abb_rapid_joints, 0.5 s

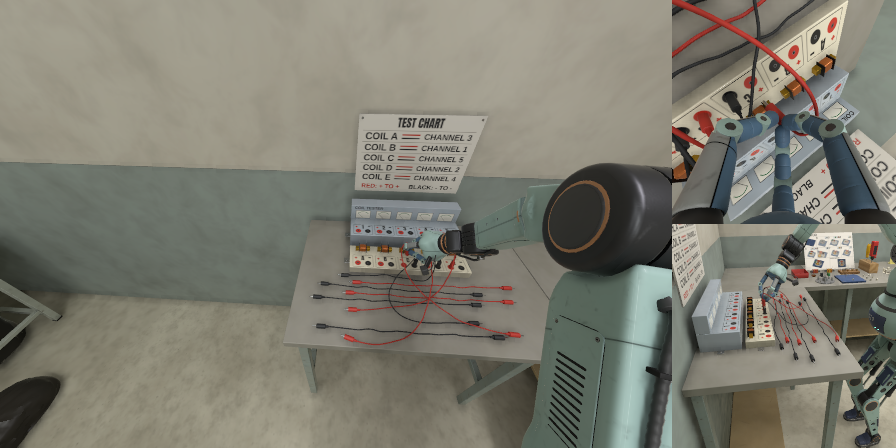R joints 13 29 106 81 32 -119, 596 -8 123, 55 39 -74, 59 44 68, 4, tips 0 -16 147, 7 2 143, -7 2 143. Torso joints 282. Base. Camera 56 215 691, 75 5 -66, 6 -100 0
MoveAbsJ [12.6,28.8,106.2,80.8,31.9,-118.6], vmax, fine, tool0;
g_MoveTo 4.2;
Set_thumb [0.0,-15.7,147.0];
Set_index [7.3,1.8,142.6];
Set_middle [-6.9,1.7,142.7];
Set_torso [282.2];
Set_base [0.0,0.0,0.0];

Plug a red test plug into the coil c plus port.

MoveAbsJ [13.2,31.7,108.9,94.0,32.1,-130.8], vmax, fine, tool0;
g_MoveTo 0.0;
Set_thumb [0.0,-15.1,147.0];
Set_index [-3.6,-0.4,136.6];
Set_middle [4.0,0.6,136.6];
